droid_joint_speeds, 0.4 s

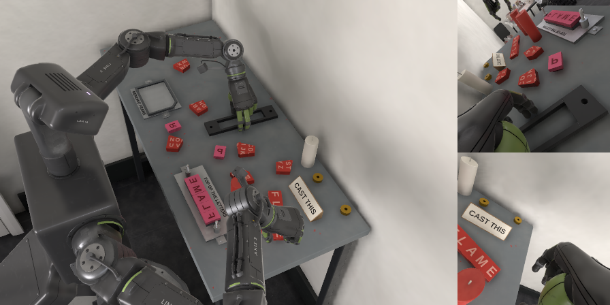R joints 113 63 -104 129 65 -80 79, 442 -239 111, 1 -1 -100, 98 -18 1, 33, tips 15 13 124, 15 80 125, 6 43 74, -10 40 66, -22 39 60. L joints 95 40 -108 59 138 -74 -86, 555 244 17, 0 1 -100, 7 100 1, 68, tips 15 -5 125, 24 -88 126, 6 -88 125, -10 -40 66, -21 -39 60. Torso joints 294. Base. Camera 78 -719 1116, 27 59 -76, 91 -42 0

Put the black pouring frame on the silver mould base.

[0.00, 0.00, 0.00, 0.00, 0.00, 0.00, 0.00, 0.65, 0.000, 0.000, 0.000, 0.000, 0.000, 0.000, 0.000, 0.000, 0.000, 0.000, 0.000, 0.000, 0.000, 0.000, 0.000, -0.01, -0.01, 0.00, -0.02, 0.00, 0.00, -0.01, 0.52, 0.000, -0.031, 0.000, 0.000, 0.028, 0.000, 0.000, 0.029, 0.000, 0.000, 0.000, 0.000, 0.000, 0.000, 0.000, 0.000, 0.000, 0.000, 0.000]
